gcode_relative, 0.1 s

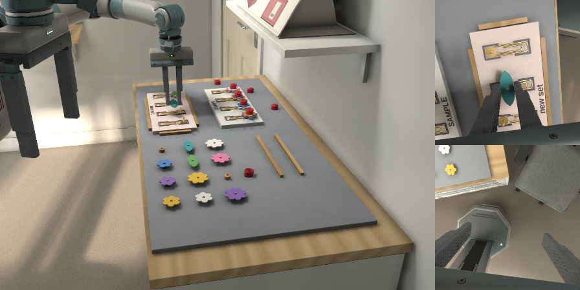R 396 -195 311, 0 0 -100, 0 -100 0, 128. L 406 520 75, 0 -1 -100, -94 -33 1, 25. Base. Camera 753 -792 616, -14 88 -46, 99 15 -1

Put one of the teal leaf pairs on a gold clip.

T1 G91 G1 X0.2 Y0.3 Z0.0
T2 G91 G1 X-1.8 Y20.0 Z-1.6 A0.0 B0.0 C0.0 S20.0
